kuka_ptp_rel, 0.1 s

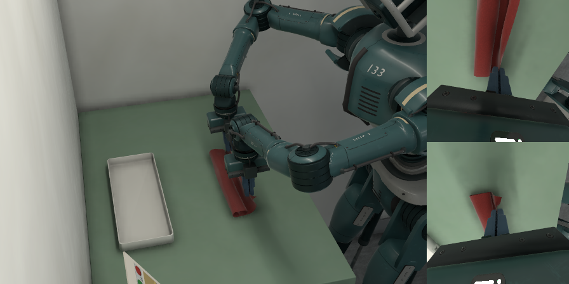R joints 92 50 -112 108 -92 72 -33, 413 -229 55, -7 -1 -100, -100 0 7, 2. L joints 83 12 -101 91 86 -78 -10, 410 -11 53, -6 -1 -100, -100 0 6, 2. Torso joints 454. Base. Camera 743 1243 1099, -16 -81 -56, -98 21 -3

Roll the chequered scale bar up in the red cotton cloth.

R: PTP_REL {A1 0.00, A2 -1.90, A3 0.75, A4 -4.09, A5 2.23, A6 1.58, A7 -2.57}
R: GRIP(0.0)
L: PTP_REL {A1 0.07, A2 -1.11, A3 0.60, A4 -4.59, A5 2.09, A6 -1.18, A7 -3.72}
L: GRIP(2.9)
